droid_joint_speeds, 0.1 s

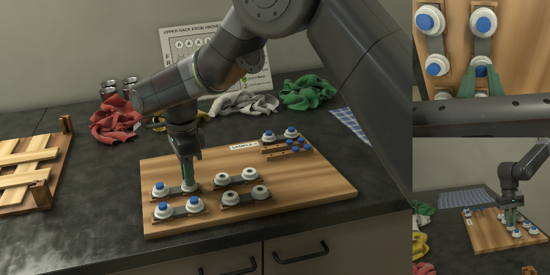R joints -46 57 58 0 65 115, 555 415 919, 0 0 -100, 94 35 0, 17. Torso joints 487. Base. Camera -99 319 1375, 88 6 -48, 3 -100 -8

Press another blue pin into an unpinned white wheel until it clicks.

[0.00, -0.03, -0.01, 0.00, 0.03, 0.00, 1.00, 0.000, 0.000, 0.000, 0.00]
